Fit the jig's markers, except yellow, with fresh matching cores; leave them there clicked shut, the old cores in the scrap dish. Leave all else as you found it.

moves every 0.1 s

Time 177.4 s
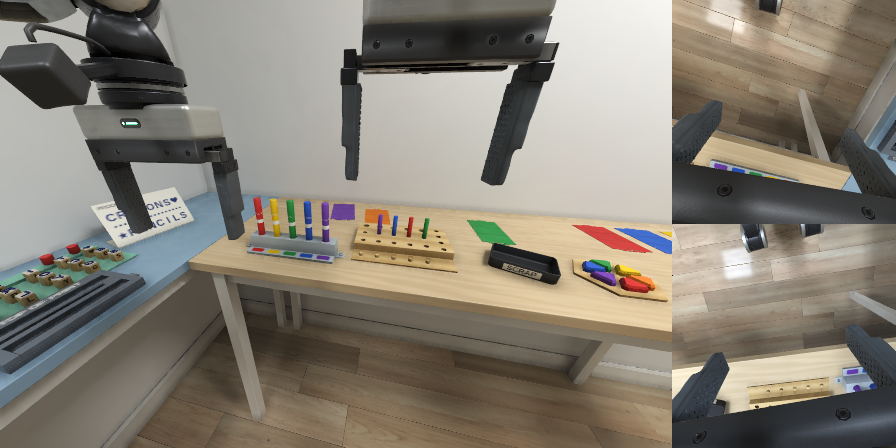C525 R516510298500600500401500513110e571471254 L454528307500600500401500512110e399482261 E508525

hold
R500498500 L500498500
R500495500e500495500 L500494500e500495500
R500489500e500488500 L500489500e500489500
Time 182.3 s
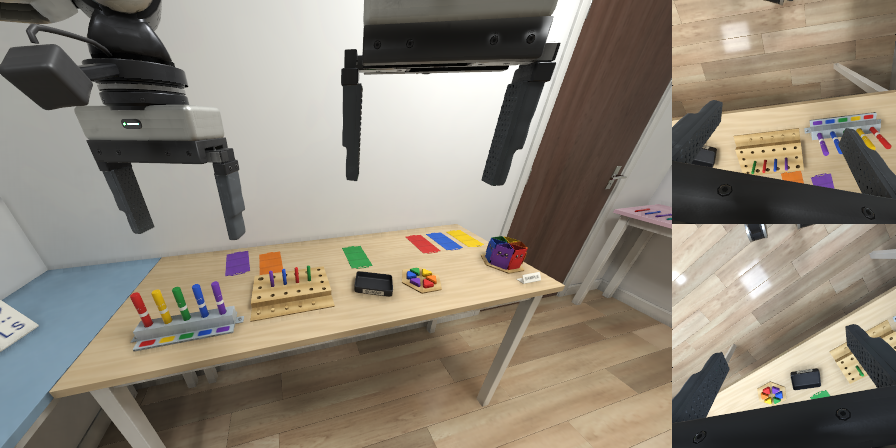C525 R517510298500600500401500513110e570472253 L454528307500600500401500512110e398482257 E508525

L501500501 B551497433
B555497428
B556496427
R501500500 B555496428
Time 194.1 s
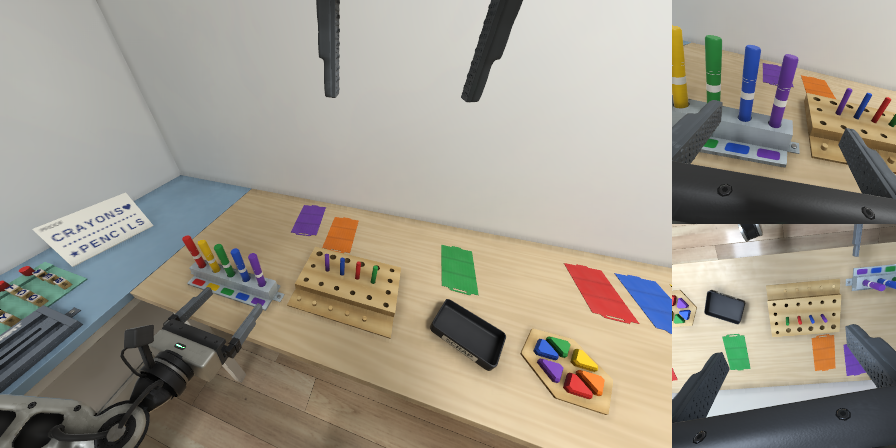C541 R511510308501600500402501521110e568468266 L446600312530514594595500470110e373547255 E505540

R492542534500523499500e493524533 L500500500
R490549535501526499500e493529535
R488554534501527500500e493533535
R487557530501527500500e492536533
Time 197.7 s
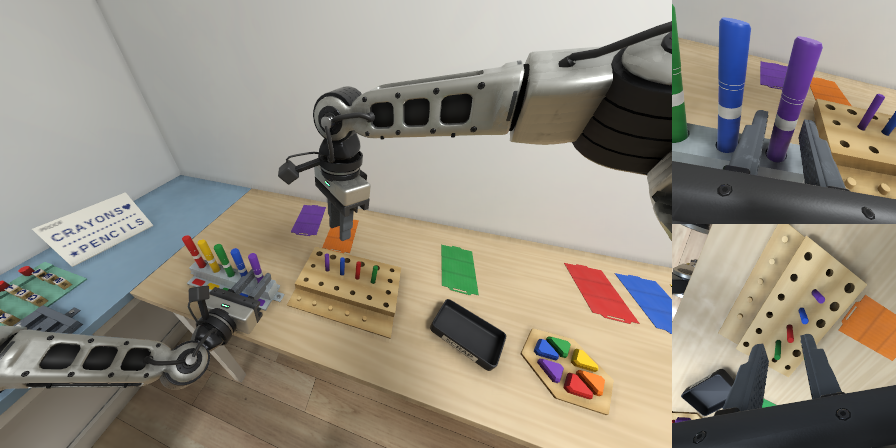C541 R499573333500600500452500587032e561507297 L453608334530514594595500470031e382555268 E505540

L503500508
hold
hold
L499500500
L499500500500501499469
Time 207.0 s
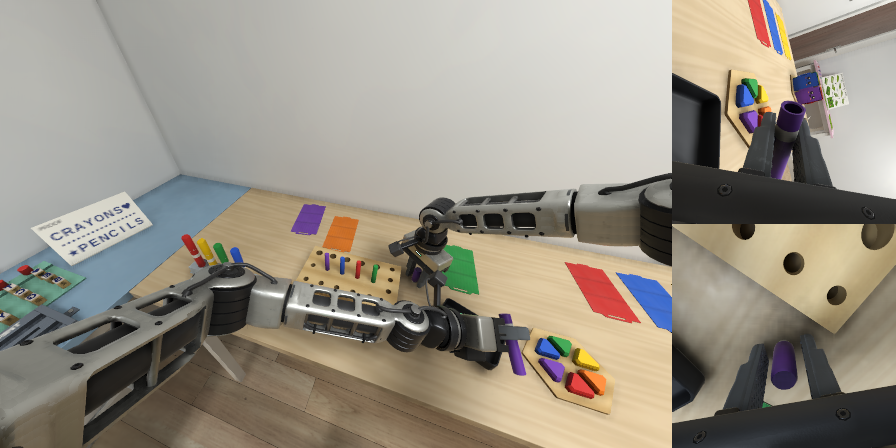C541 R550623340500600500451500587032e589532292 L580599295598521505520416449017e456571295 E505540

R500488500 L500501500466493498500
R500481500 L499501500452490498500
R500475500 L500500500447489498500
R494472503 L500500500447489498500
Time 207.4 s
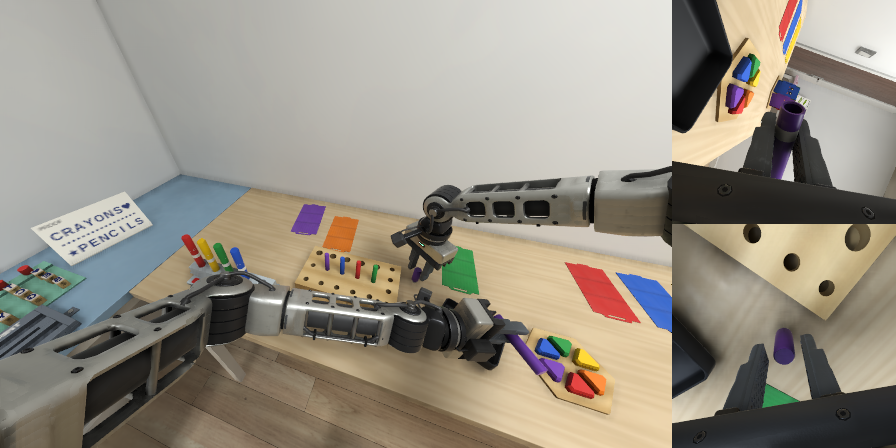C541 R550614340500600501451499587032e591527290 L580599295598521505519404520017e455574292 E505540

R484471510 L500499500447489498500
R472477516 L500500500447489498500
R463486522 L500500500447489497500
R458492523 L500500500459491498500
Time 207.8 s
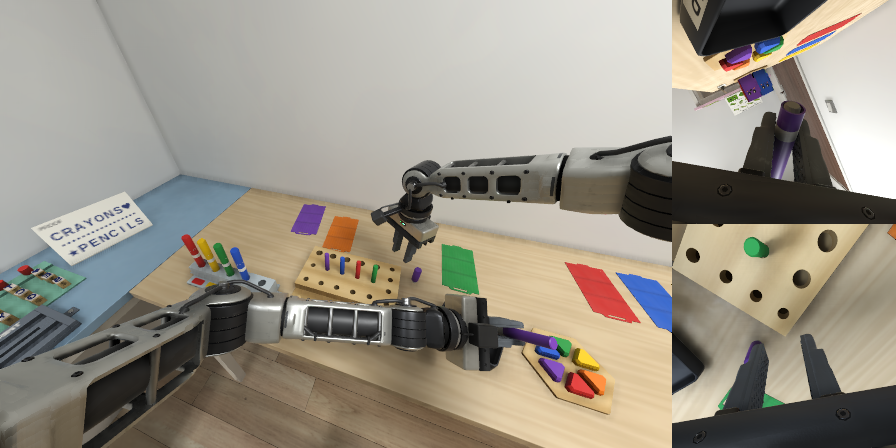C541 R537605348500600500451500587032e582525295 L580599295598520505507446584017e455577290 E505540

R456493520 L500500500481496499500
R454493514 L500500500
R453493507e459499508 L500500500500500500500
R452493499
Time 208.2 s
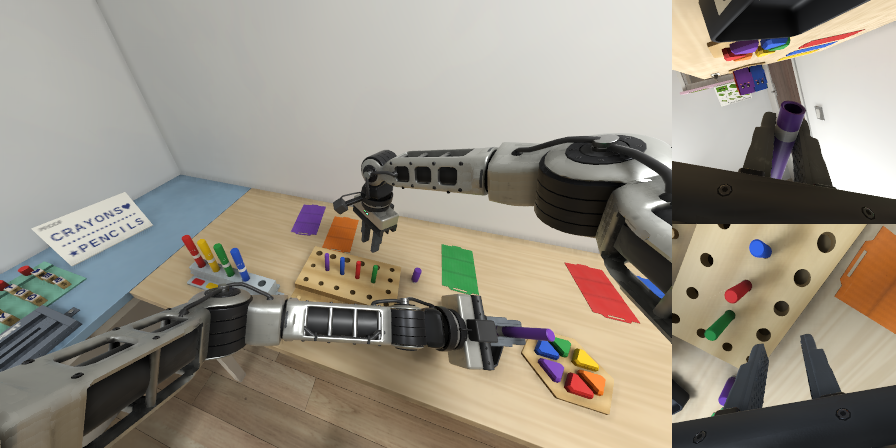C541 R517603353500600500451500587032e564527300 L580600295598520505505454589017e455579289 E505540

R453492491
R454493485
R455493482
R462497483
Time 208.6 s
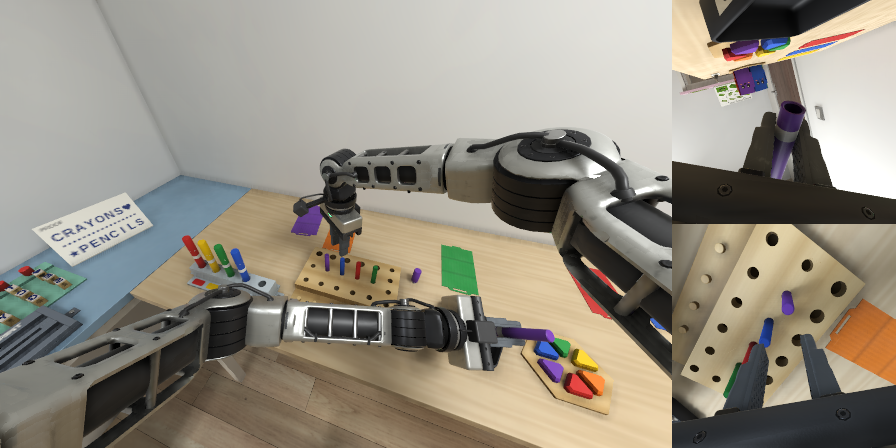C541 R497600346500600500451500587032e551526300 L580600295598520505505454589017e455579289 E505540

R474502489
R486504494
hold
hold
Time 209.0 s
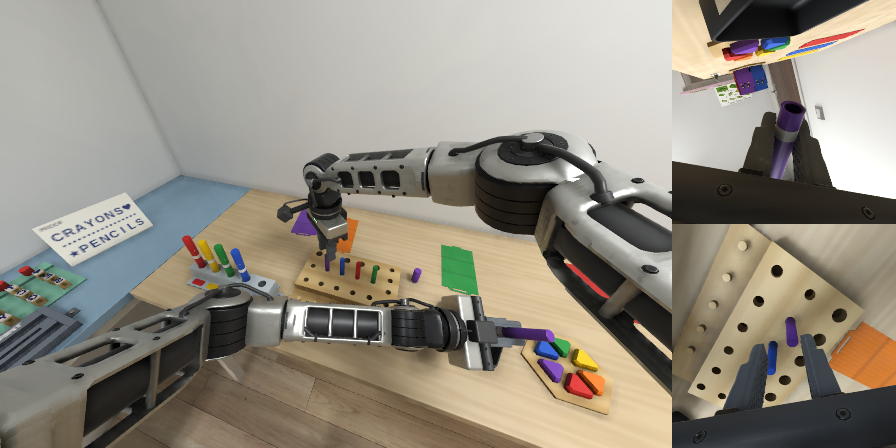C541 R492601344500600500451500587032e546526300 L580600295598520505505454589017e455578289 E505540

hold
hold
hold
L499500499
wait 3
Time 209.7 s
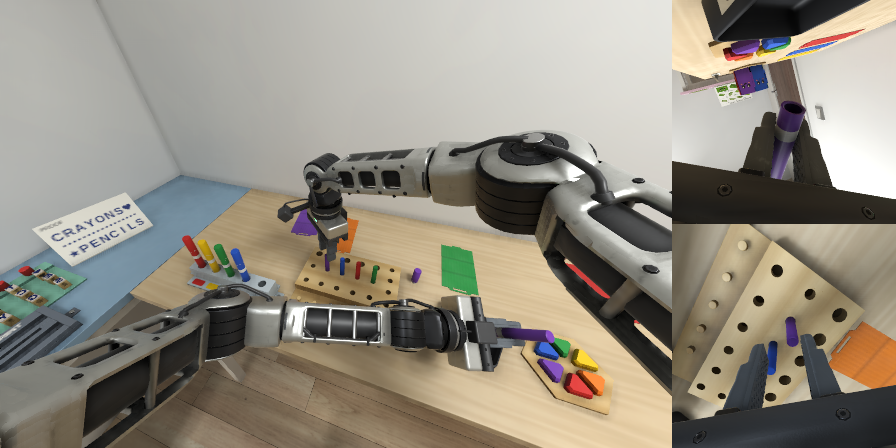C541 R492601344500600500451500587032e546526300 L580600295598521505505454589017e455579289 E505540

R499505504 L501500500522505501500
R498511507 L501500500544509502500
R498516506 L500500500553511502500
R499515503 L500500500553511502500
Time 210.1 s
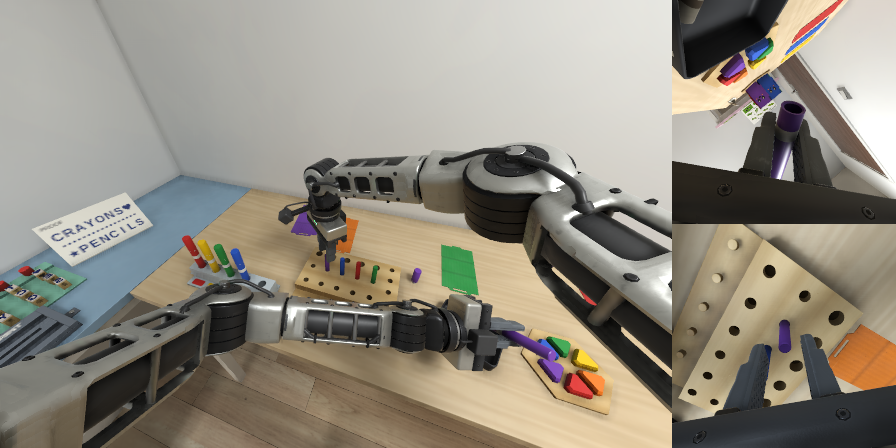C541 R492605346500600500451500587032e544530300 L580600295598520505515416553017e455577291 E505540

R500510500 L500500500553511503500
L500500500549510503500
L500500500531507501500
hold
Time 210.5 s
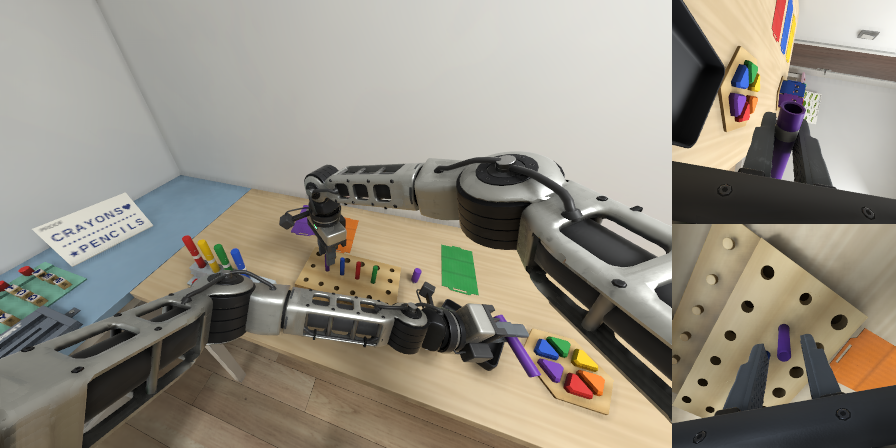C541 R492608346500600500451500587032e543532300 L580600295598521505521403487017e456574293 E505540

L500500500501500500500
hold
hold
R500500500500500500468
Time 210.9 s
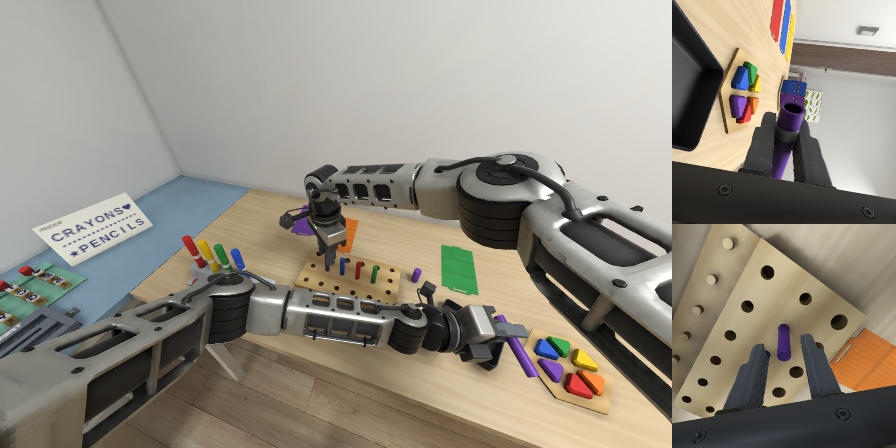C541 R492608346500600500451500587032e543531300 L580600295598521505521403486017e456574293 E505540

hold
hold
hold
R500499500 L498500501501500500500
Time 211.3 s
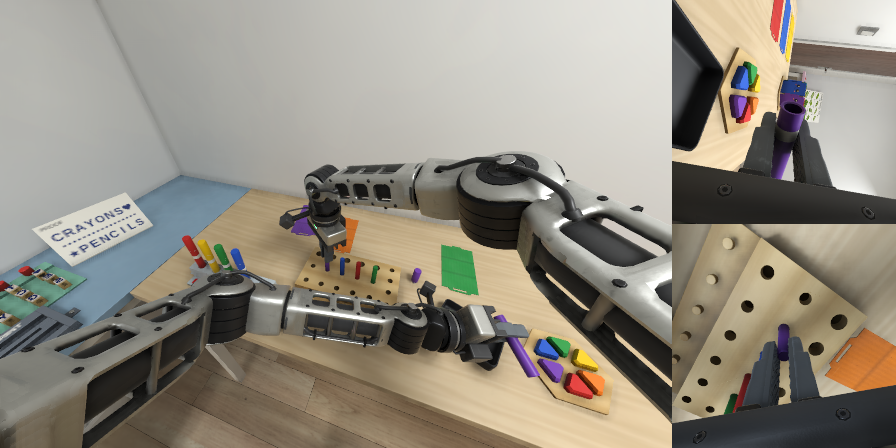C541 R492608346500600500451500587010e543531300 L580600295598521505521403486017e456574293 E505540

R500495500 L491500505504499501500
R500489500 L482499510509498503500
R500483500 L474499514513498505500
R500480500 L469499517516497505500
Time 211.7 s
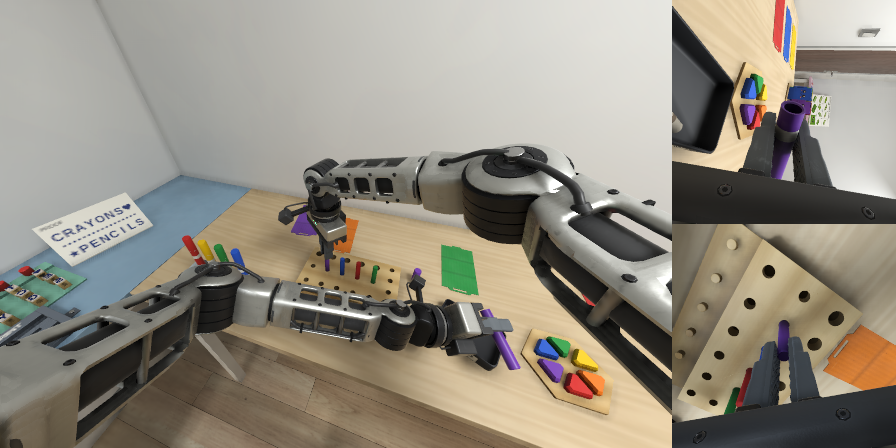C541 R492603346500600501451499587010e544529300 L573600298597524510526407475017e449571296 E505540

R500478500 L466499519517497505500
R500477500 L466498519517497506500
R500477501 L466498519517497506500
R500478500 L466498519517497506500
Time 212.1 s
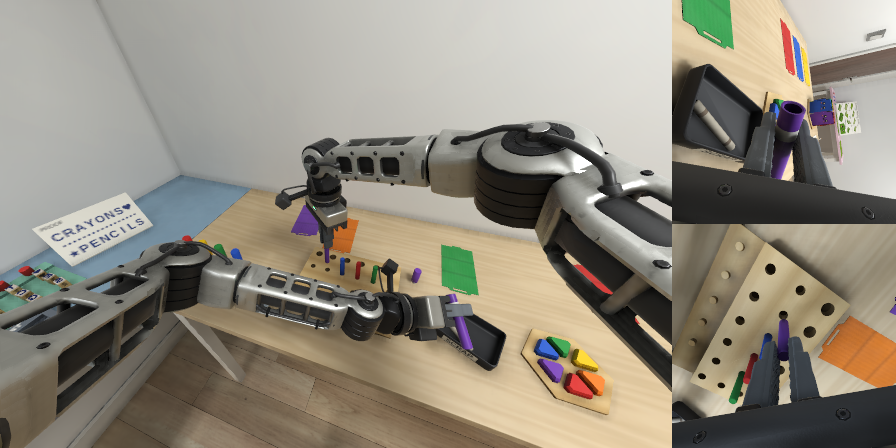C541 R492594346500600501451499587010e545523300 L558599306594528521535418454017e437564300 E505540

R500478500 L466498519517497506500
R500477500 L466498519517497505500
R500477500 L466498519517496505500
R500477500 L465498519517496506500
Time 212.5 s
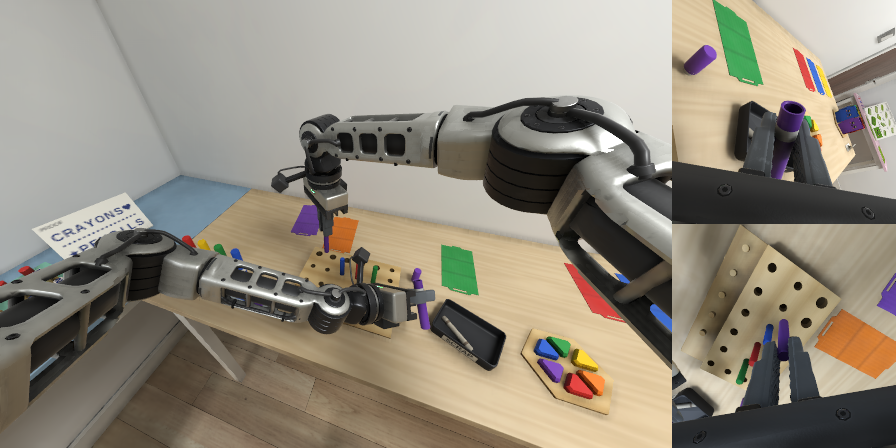C541 R492584346500600501451499587010e546518299 L543598315590529533544436437017e425559300 E505540

R501478499 L466497519517497506500
R502478498499500500500 L466498519517497506500e475489496
R502479495 L466497519517497505500e476491494
R504480492 L466497519517497505500
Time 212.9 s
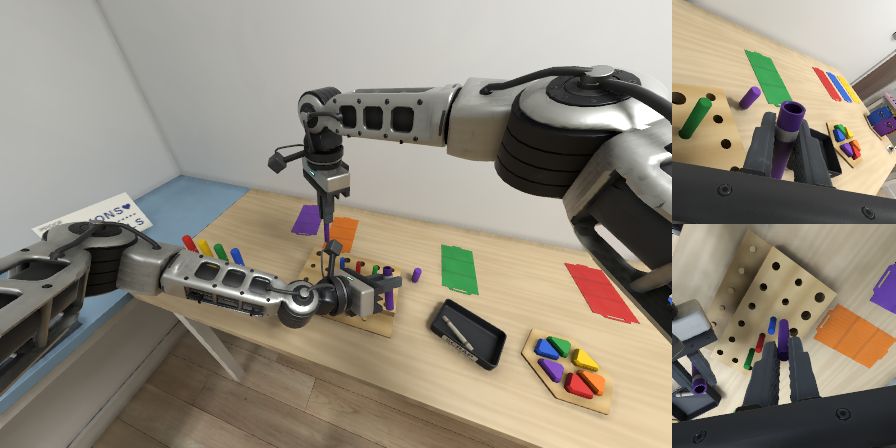C541 R492574345500600500451500587010e547513298 L528597323586527544552458425017e414554298 E505540

R506482488 L466497520517496506500
R508485485e515483496 L466497519517496506500
R509487483 L466496518517497505500
R509489483 L466497518516497505500
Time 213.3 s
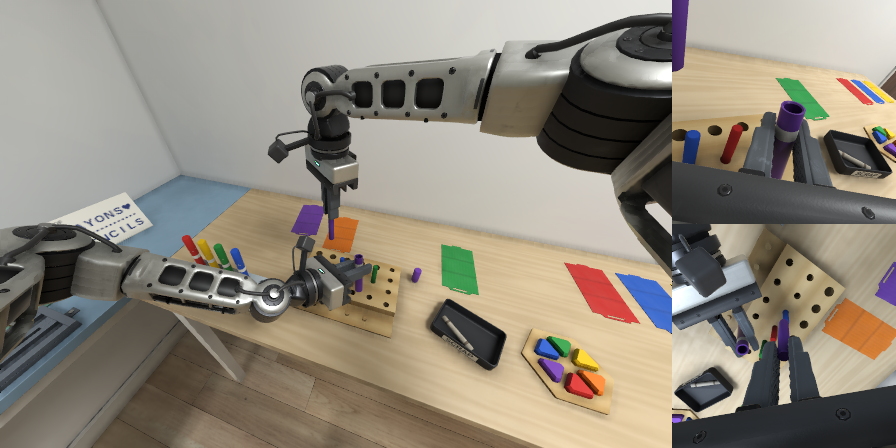C541 R495567339500600500451500587010e554506297 L512595331581521555558483421017e403552293 E505540

R508493484 L471497516514497505500
R507496486 L478498512511498504500
R504501491 L488499507506499502500
R502505497
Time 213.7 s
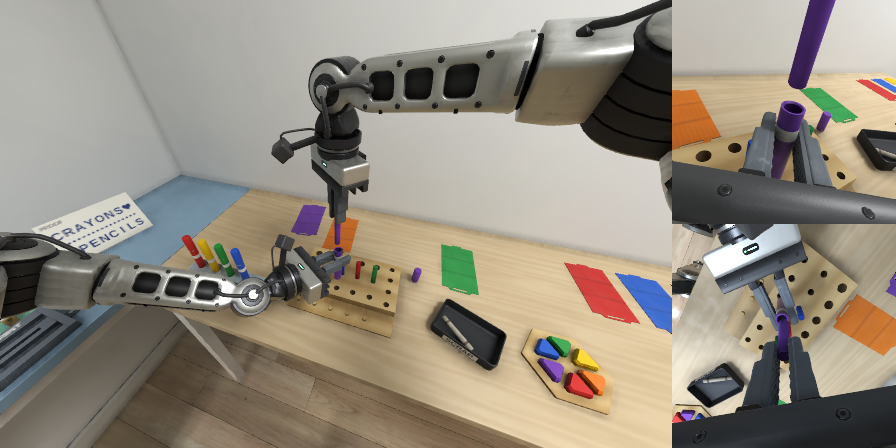C541 R498565333500600500451500587010e560503296 L503594336578516560561500421017e397552289 E505540

R501506500
hold
hold
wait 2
R500501500
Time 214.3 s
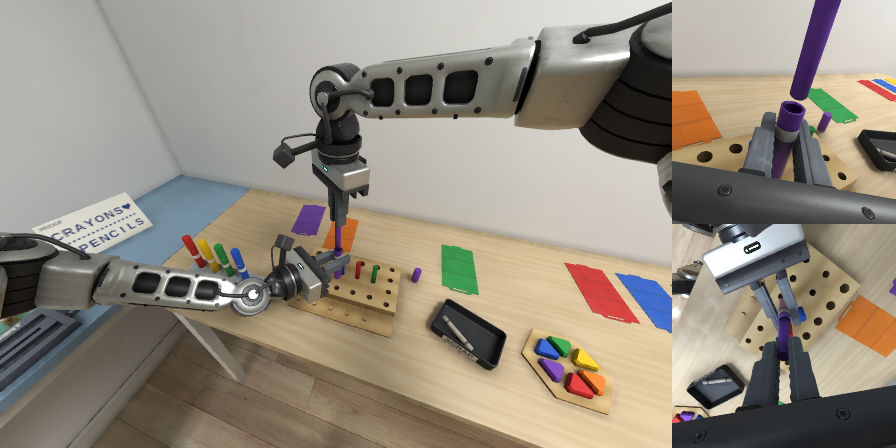C541 R498567333500600500451500587010e560504296 L503594336578516560561499421017e397552289 E505540

R500503501
R500505501
R500511500
R500519500
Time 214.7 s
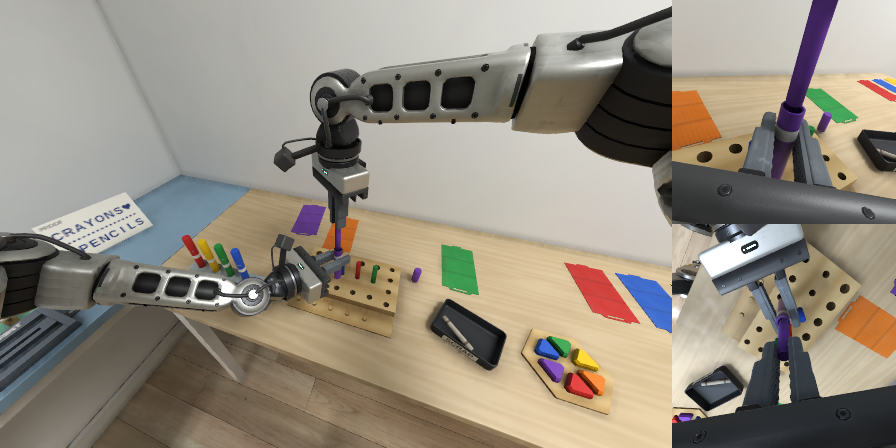C541 R498569333500600500451500587010e560505296 L503594336578516560561499421017e397552289 E505540

R500528500
R500532500
R500530500
R500523500
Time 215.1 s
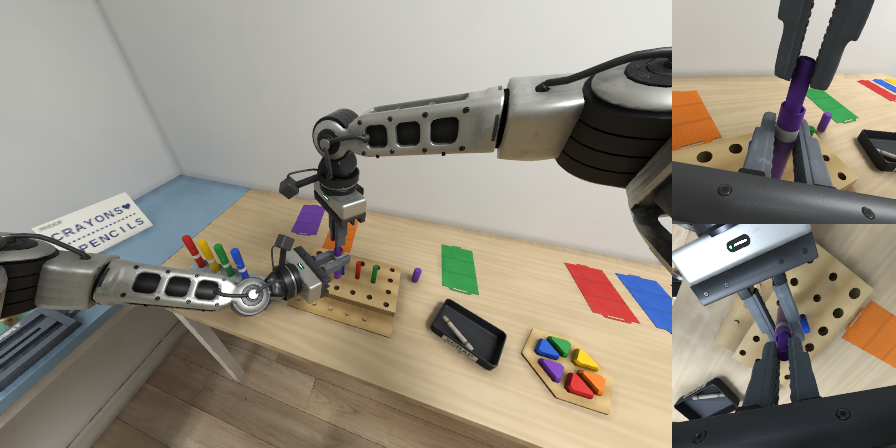C541 R499582333500600499451500587010e560511298 L503594336578516560561499421017e397552289 E505540

R500512500501500500500
R500504500
hold
hold
R500500500500500500522
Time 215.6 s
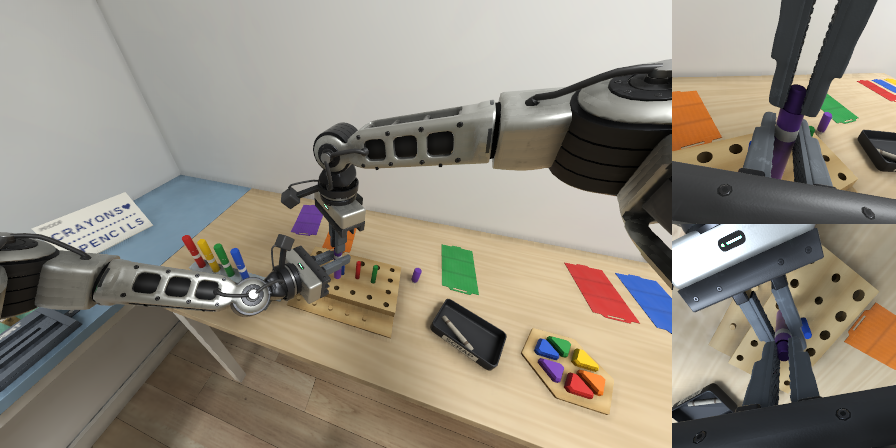C541 R498585333500600500451500587010e560513298 L503594336578516560561499421017e397552289 E505540

hold
hold
hold
R500499500
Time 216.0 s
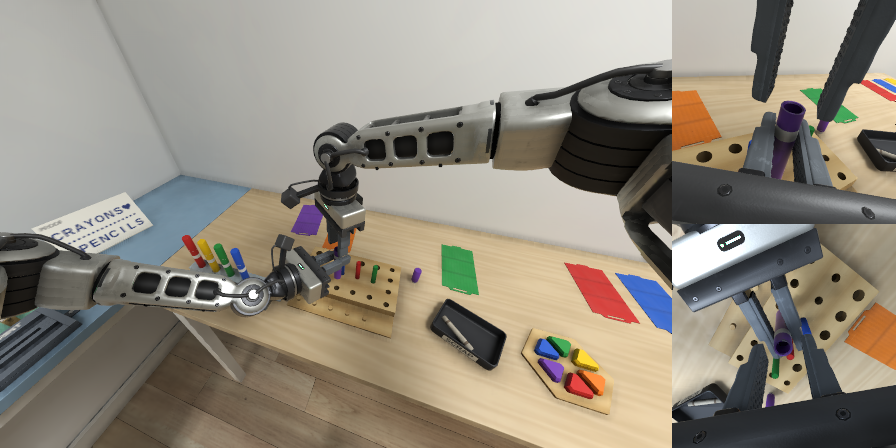C541 R498585333500600500451500587032e560513298 L503594336578516560561499421017e397552289 E505540

R500497500
R509498501
R525503503
R539510506 L500500500
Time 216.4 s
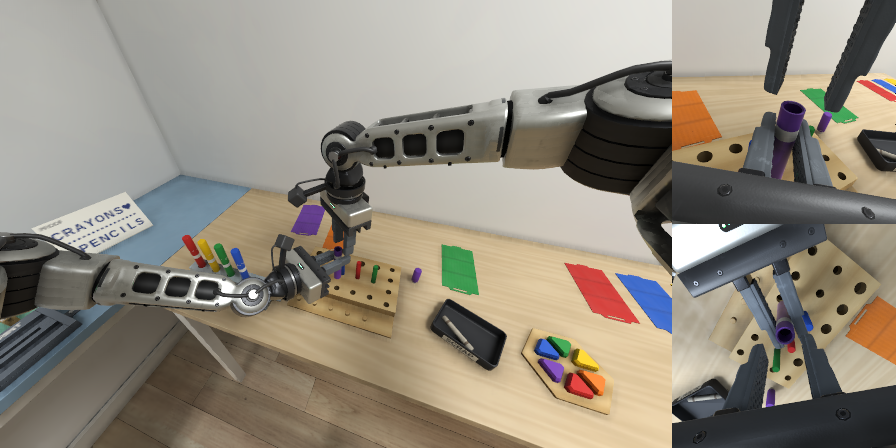C541 R503585334500600500451500587032e564513298 L503594336578516560561499421017e398552289 E505540

R545517506e533503494
R547521506
R547522507
R547523507
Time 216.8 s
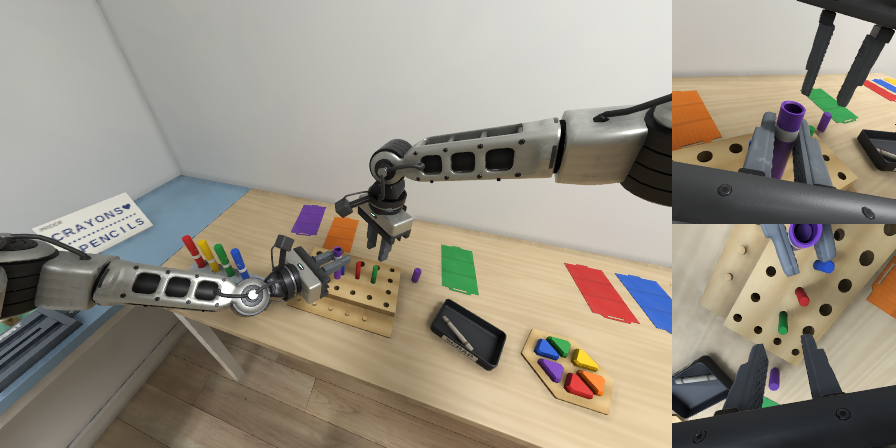C541 R523593337500600500451500587032e578516295 L503594336578516560561499421017e397552289 E505540

R547523506
R548523506
R547522506
R539521505
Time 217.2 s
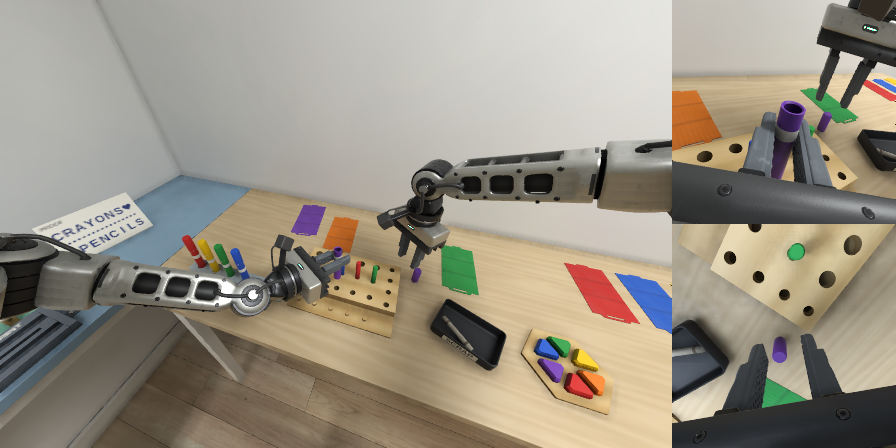C541 R544603339500600500451500587032e590521291 L503594336578516560561499421017e397552289 E505540

R524520503
R511514502
R503507501
hold
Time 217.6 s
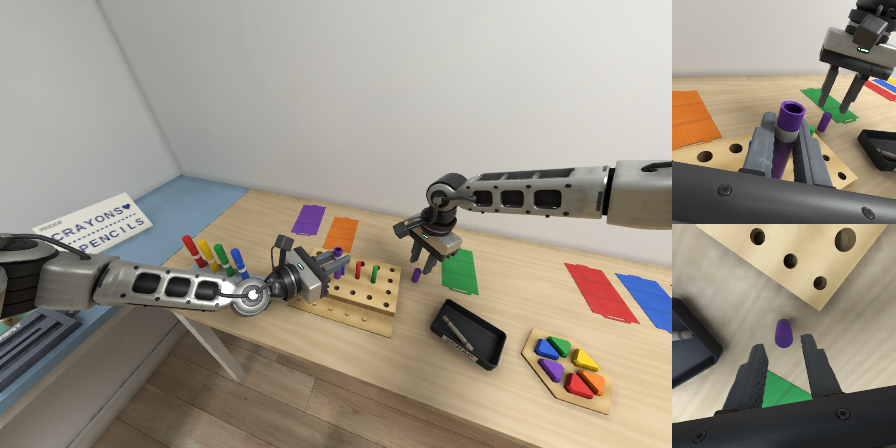C541 R551609340500600500451500587032e593525289 L503594336578516560561499421017e397552289 E505540

hold
hold
R499504500
R499510500
R500517500
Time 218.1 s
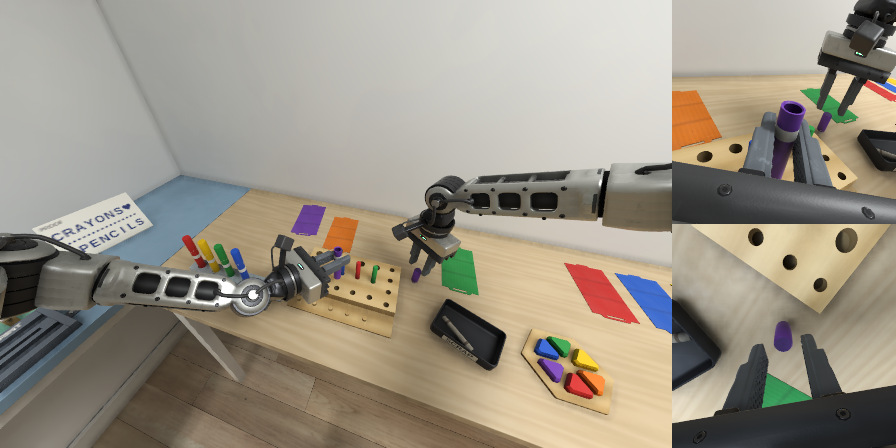C541 R550612340500600500451500587032e592526290 L503594336578516560561499421017e397552289 E505540

R500520500
R500518500e496508503
R500513500e495503504
R500507500e497502502
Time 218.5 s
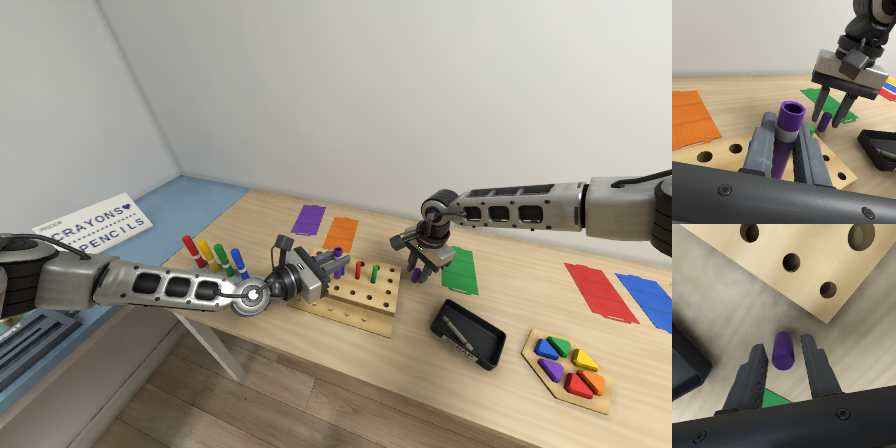C541 R550619340500600500451500587032e590530291 L503594336578516560561499421017e397552289 E505540

hold
R500500500500500500500
hold
R500500500500500500468
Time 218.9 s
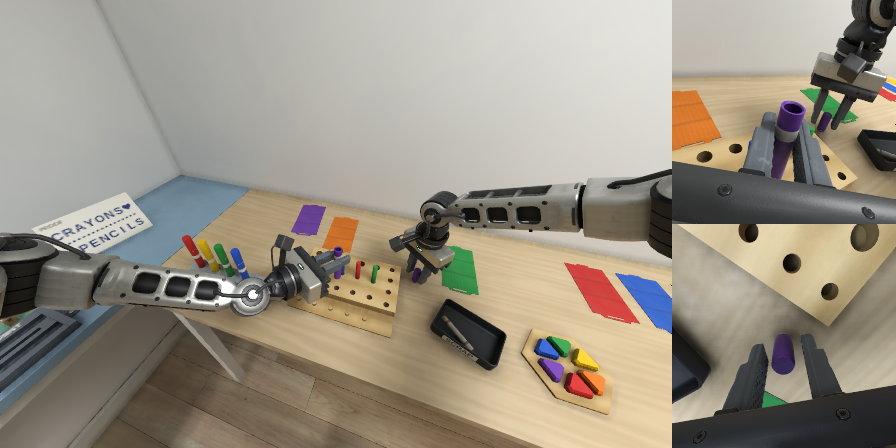C541 R550619340500600500451500587031e590530291 L503594336578516560561499421017e397552289 E505540

hold
hold
hold
R500498500
R500490500
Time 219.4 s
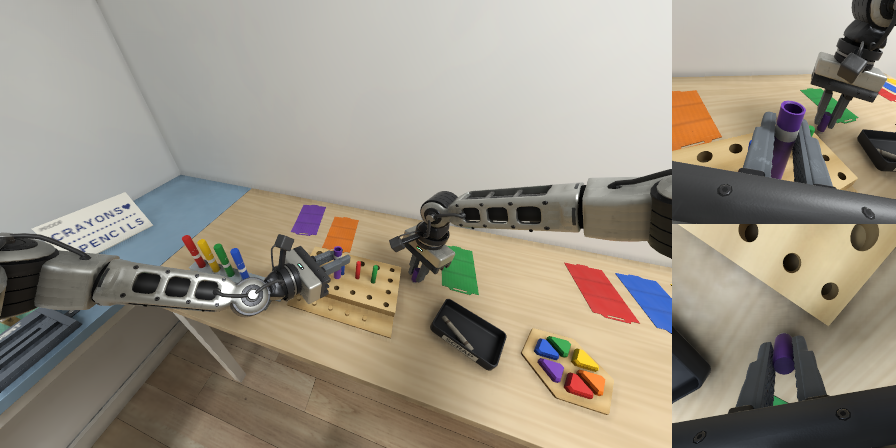C541 R550619340500600500451500587017e590530291 L503594336578516560561499421017e397552289 E505540

R499480500
R495467499
R488459498
R475462497
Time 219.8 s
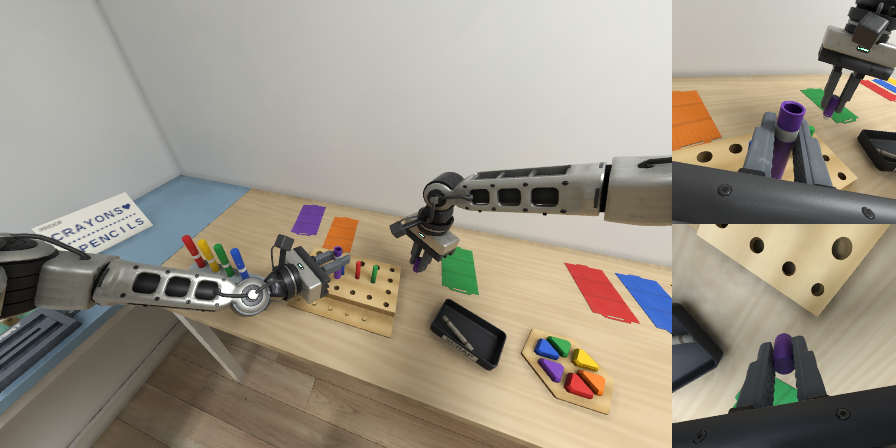C541 R548606340500600500451500587017e592523290 L503594336578516560561499421017e397552289 E505540

R463470495
R457474494
R456474494
R456474494e474484508
